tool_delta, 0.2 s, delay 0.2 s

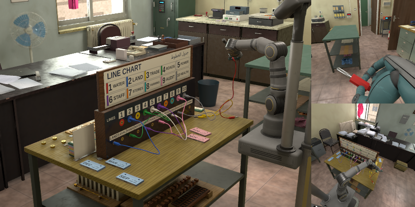R 456 573 2485, -30 69 66, 91 1 41, 2, tips 14 29 89, 15 49 91, 6 38 53. Base. Camera 942, 0 32 95, 100 1 0

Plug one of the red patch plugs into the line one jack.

R575481433514513487498t504523484i506477481m500500501 B500500500
